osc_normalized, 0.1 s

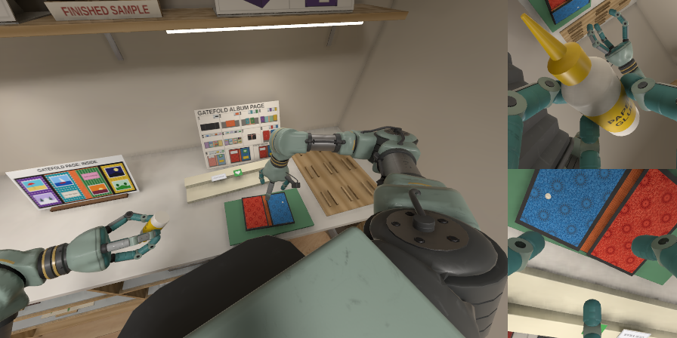R 402 -283 122, 2 11 -99, 30 95 11, 79, tips 0 -52 147, 39 22 147, -39 22 147. L 359 107 256, 4 -94 -34, 99 0 12, 35, tips 0 34 146, 18 -11 144, -17 -13 144. Base. Head -29 49. Camera 94 -38 686, 58 -31 -75, -48 -88 0

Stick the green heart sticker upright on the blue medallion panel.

[0.071, 0.011, 0.002, 0.046, -0.013, 0.009, 0.16, 0.000, 0.021, 0.000, -0.023, -0.010, 0.000, 0.024, -0.010, 0.000, 0.000, 0.000, 0.000, 0.000, 0.000, 0.000, 0.72, 0.000, 0.000, 0.000, 0.000, 0.000, 0.000, 0.000, 0.000, 0.000, 0.000, 0.000, 0.000, 0.000, 0.000]
